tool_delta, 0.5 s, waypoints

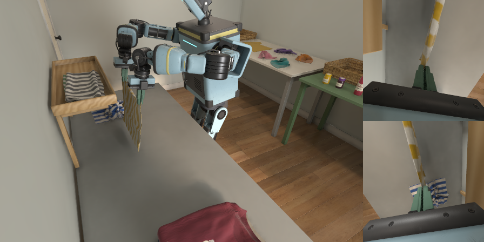R -324 489 1152, -15 99 -6, -88 -16 -44, 2. L -192 485 882, -15 99 -8, 89 17 43, 3. Base. Camera 1611, 0 56 83, 100 0 0

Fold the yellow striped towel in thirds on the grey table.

R500471538506500500498 L500531538494500500497 B500500500
